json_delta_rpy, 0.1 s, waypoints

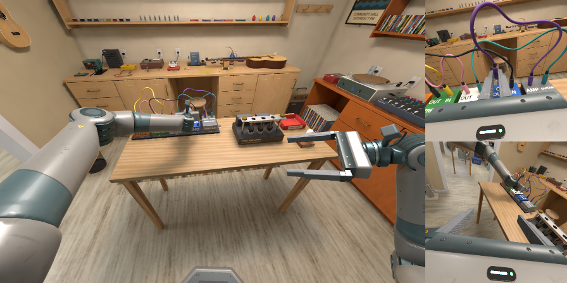R 461 -250 239, 35 84 -42, 94 -32 13, 128. L 940 171 128, 96 14 -26, 14 -99 1, 13. Camera 140 0 579, 75 2 -67, 2 -100 0

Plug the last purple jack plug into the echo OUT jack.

{"right": {"position": {"x": -0.4, "y": 0.1, "z": 0.1}, "rotation": {"roll": 0.0, "pitch": -0.1, "yaw": 0.0}}, "left": {"position": {"x": 1.4, "y": 0.5, "z": -8.4}, "rotation": {"roll": 0.1, "pitch": 0.1, "yaw": 0.1}, "grip": 0.00}}
